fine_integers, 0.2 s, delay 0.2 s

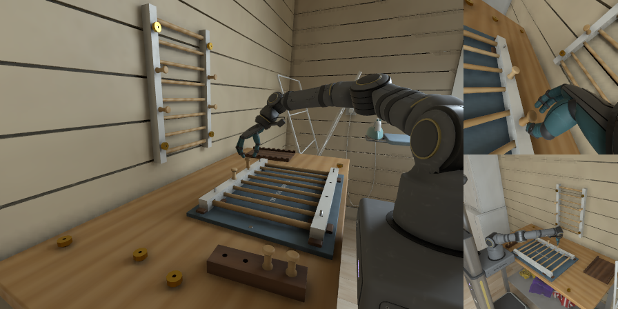R 538 -286 103, 0 0 -100, 82 57 0, 30, tips 13 18 104, 20 61 105, 5 60 105. Base. Camera 216 474 309, 45 -86 -24, -89 -46 0
53811,-28556,10250,-14573,-27820,-41,2952,1286,1839,10433,2023,6070,10526,525,6031,10506,0,0,0

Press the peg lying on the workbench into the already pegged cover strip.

53941,-28391,8286,-14567,-27824,-39,2964,1255,1786,10463,2053,6044,10523,523,6028,10526,-1,2,0
